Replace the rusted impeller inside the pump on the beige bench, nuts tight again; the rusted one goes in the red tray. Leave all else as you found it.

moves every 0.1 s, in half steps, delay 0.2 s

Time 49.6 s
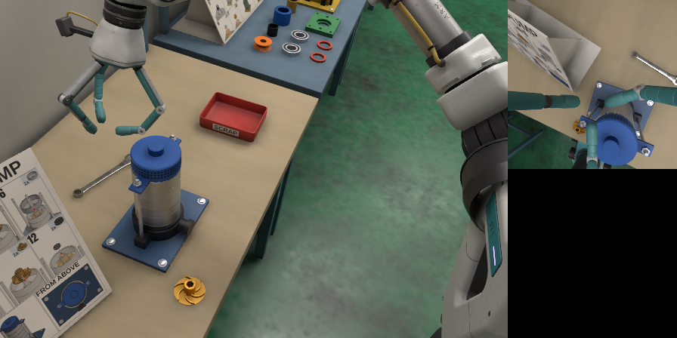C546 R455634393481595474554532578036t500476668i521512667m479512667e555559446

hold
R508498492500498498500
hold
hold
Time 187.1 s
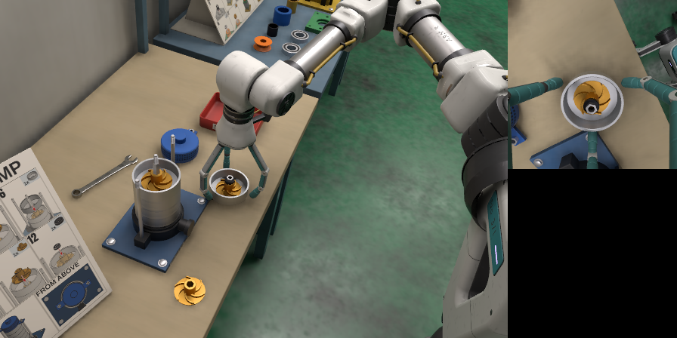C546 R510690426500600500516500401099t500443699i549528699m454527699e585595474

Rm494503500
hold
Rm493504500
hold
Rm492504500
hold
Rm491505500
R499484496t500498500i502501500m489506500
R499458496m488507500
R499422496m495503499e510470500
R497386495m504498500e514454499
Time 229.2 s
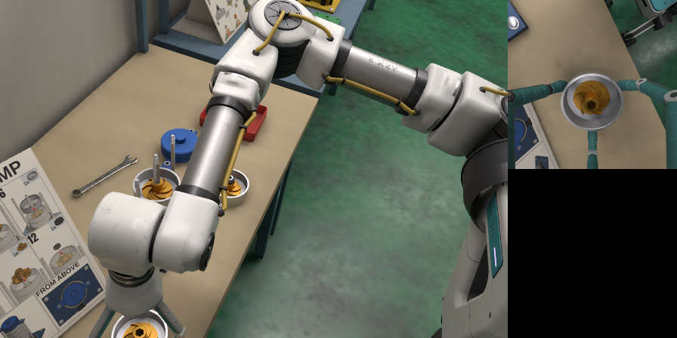C546 R477682335500600500516500401082t500453699i541524699m459524699e522586412

R500380568
R501374574
R500372576e545444553
R500372578e546442549
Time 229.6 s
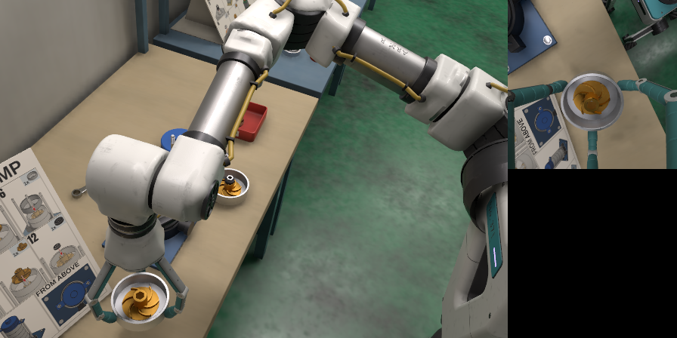C546 R476667344500600500516500401082t500453699i541524699m459524699e526579418

R500374580e548448548
R499382584e546456545
R499408601e548476556
R497438618e550490564
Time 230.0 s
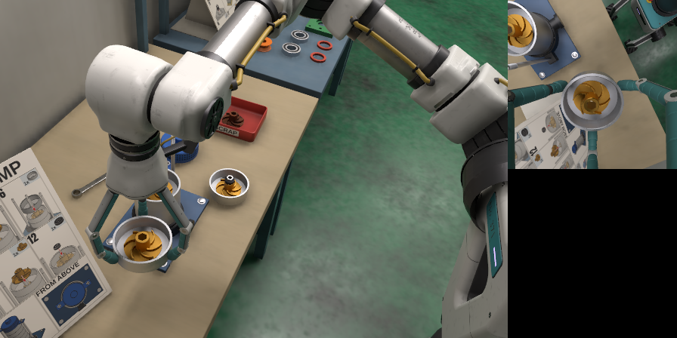C546 R476646357500600499516500401082t500453699i541524699m459524699e534569427

R498466632e552506572
R498482640e554514573
R499492636e551520568
R499496626e547520559
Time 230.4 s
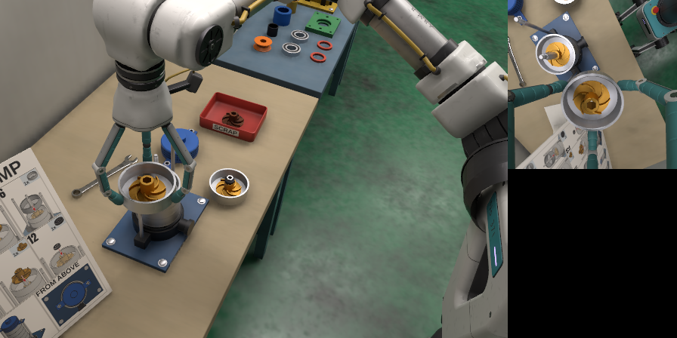C546 R475637380500600499516499401082t500453699i541524699m459524699e545567441

R498502595e535518543
R499506566e523512527
R502506533e512510516
hold
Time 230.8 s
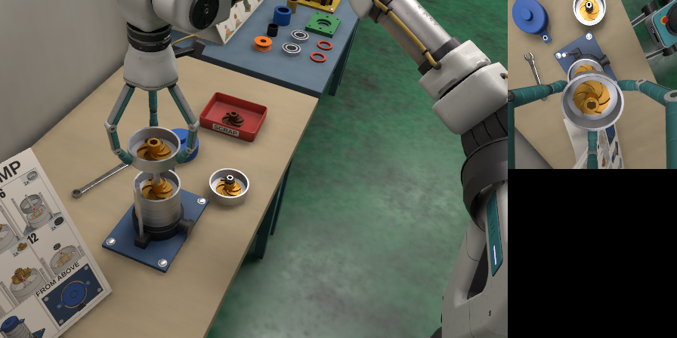C546 R475637397500600499516499401082t500453699i541524699m459524699e550569448

R500496502
R501494498
hold
hold
hold
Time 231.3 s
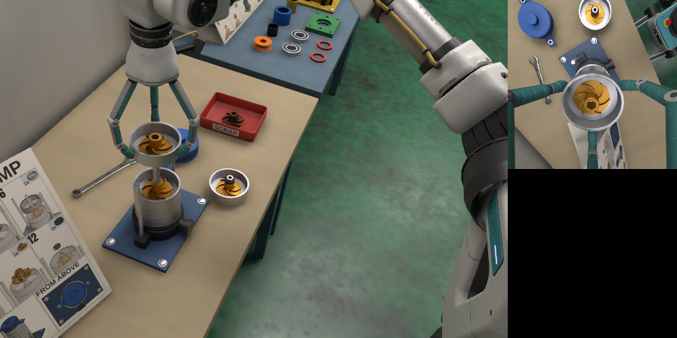C546 R474638400500600500516500401082t500453699i541524699m459524699e552570450

hold
hold
R503496495
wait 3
R501502498
R501508498
R501516498
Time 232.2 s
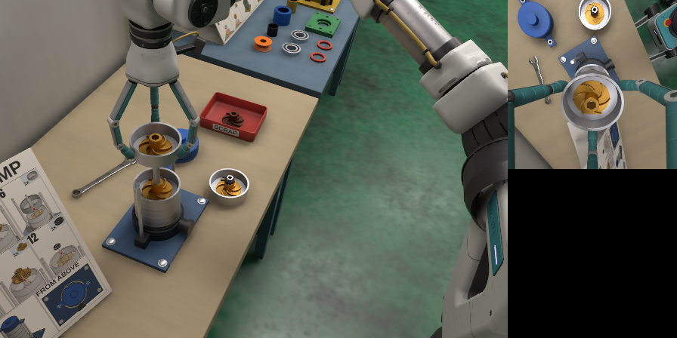C546 R475638400500600500516500401082t500453699i541524699m459524699e552570450

R501520498
R501522498
R501522498
R501522498
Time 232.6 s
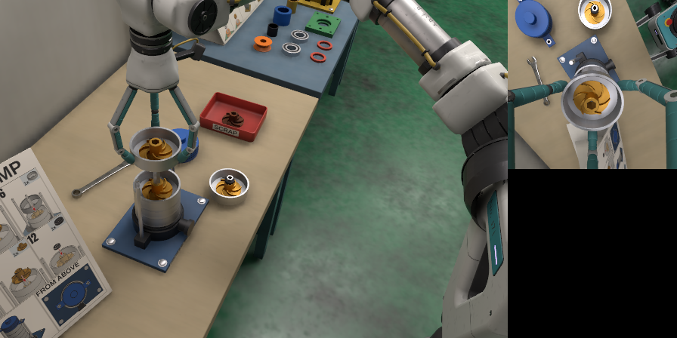C546 R475641400500600500516500401082t500453699i541524699m459524699e552571450

R501522496
R501524496
R501528498
R501538498e495516503
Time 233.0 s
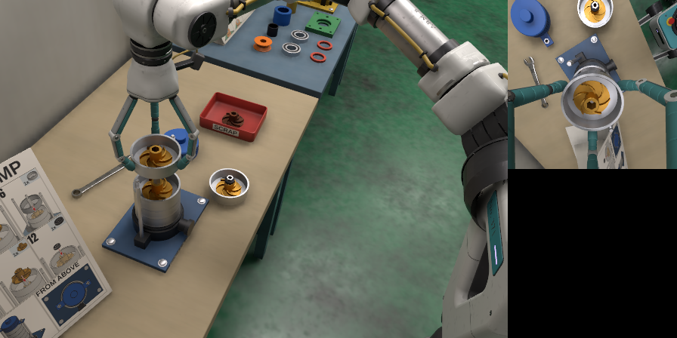C546 R474646400500600500516500401082t500453699i541524699m459524699e551574451

R501546498e497522505
R501550498e497520505
R501548498
R501540498
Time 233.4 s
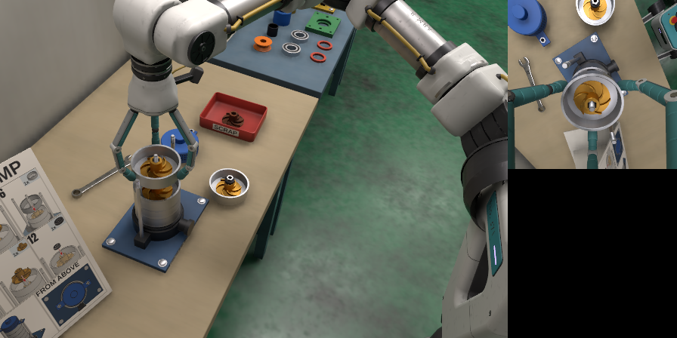C546 R474654400500600500516500401082t500453699i541524699m459524699e550577451

R503532497
hold
Rt500518498i477484496m523487496
hold
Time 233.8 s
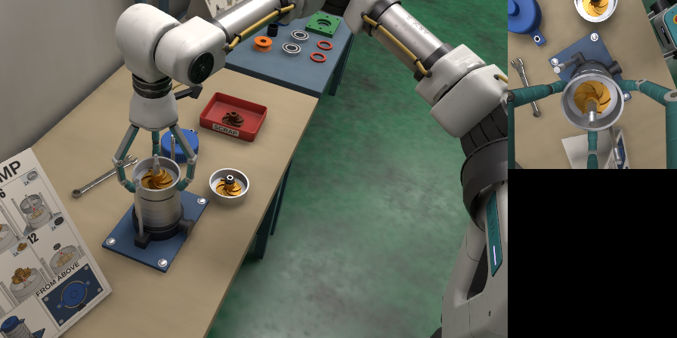C546 R474660400500600500516500401082t500453699i541524699m459524699e550580452

R501498498
R501498498
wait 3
R501498498
Rt500519497i476485495m523486495
hold
hold
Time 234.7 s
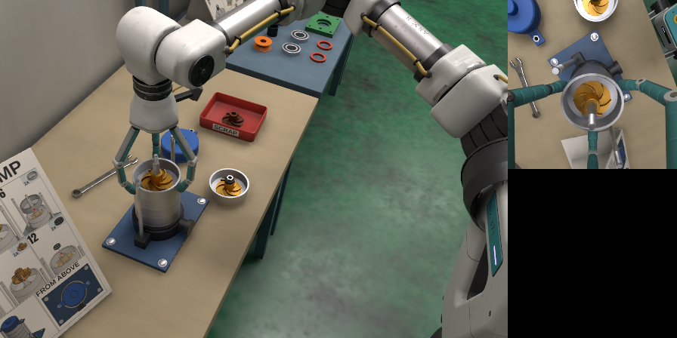C546 R474661400500600500516500401083t500452699i542524699m460524699e550580452

R501500498t500509499i488493498m512493498
Rt500500501i500500501m500500501
Rt500499500i501500500m499500500
Rt500498500i501501500m499501500
Rt500498500i501501500m499501500
Rt500498500i502501500m498501500
Rt500493500i506504500m493504500
Ri506503500m493503500
Ri504502500
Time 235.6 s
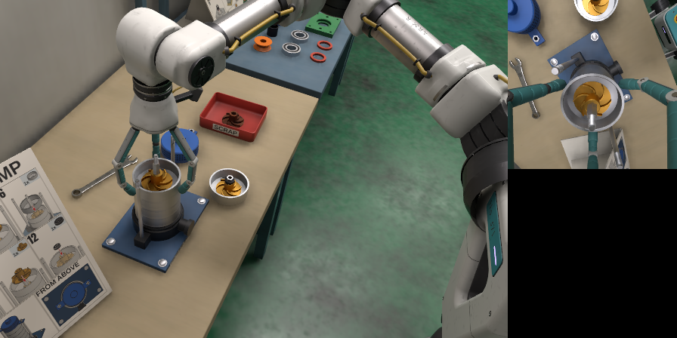C546 R474661400500600500516500401090t500449699i545526700m457526699e550580452

hold
Rt500499501
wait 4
R501472498t500498500i502501500m498501500
R501444498
R502412500
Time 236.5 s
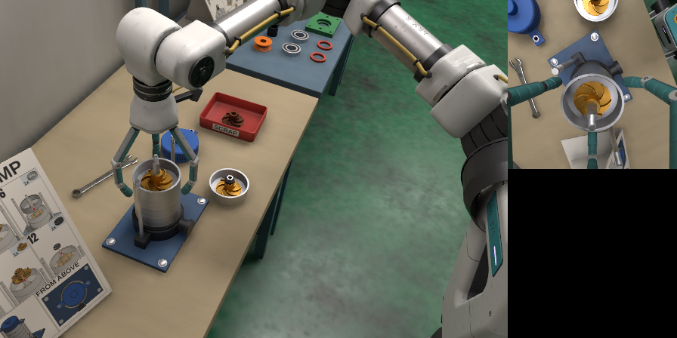C546 R474661400500600500516500401102t500442700i550528700m451529699e550580452

R507398503e513456495
R526412514
R549434532
R579464555
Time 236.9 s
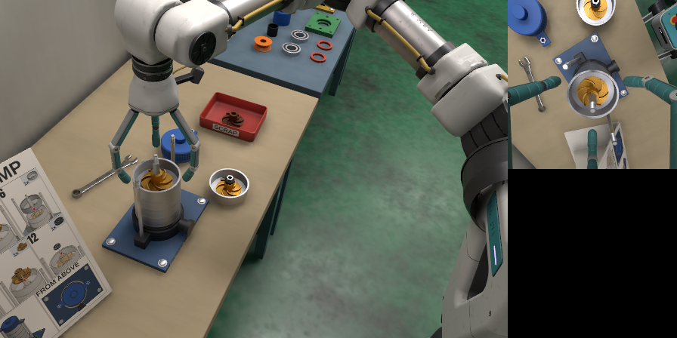C546 R475650400500600500516500401106t500440700i551529700m449530699e551576452

R603480572
R618490583e619518577
R621498584e626520571
R605522572
